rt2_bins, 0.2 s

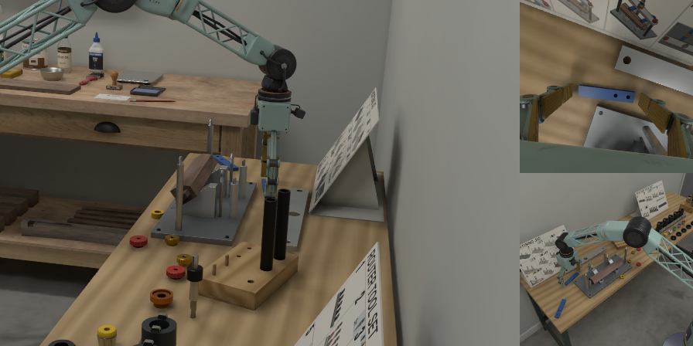R 1012 56 869, 0 0 -100, -21 -98 0, 158. Camera 386 -1909 1558, 28 91 -30, 96 -27 6

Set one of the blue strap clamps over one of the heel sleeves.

0 128 128 125 128 128 128 26
